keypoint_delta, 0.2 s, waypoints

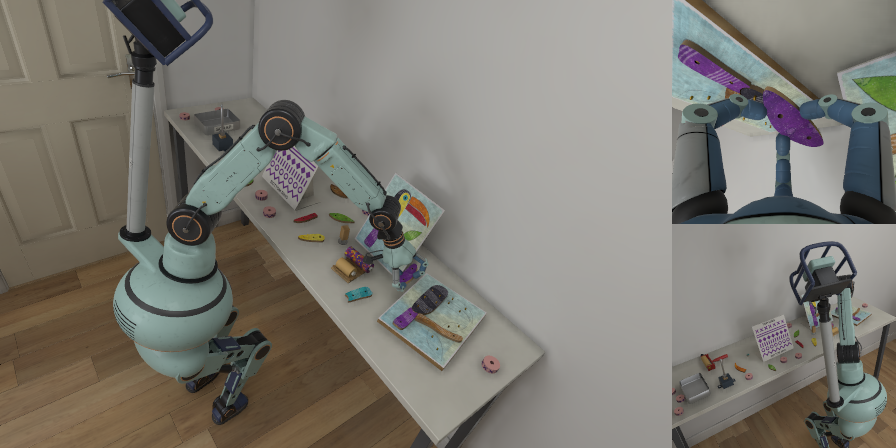R 348 898 873, 46 89 -7, 41 -15 90, 40, tips 0 -29 132, 25 13 133, -24 12 133. Base. Camera 981, 9 63 77, 99 -15 0

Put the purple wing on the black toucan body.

R554503473462512514449524488t500502499i492497496m508500497
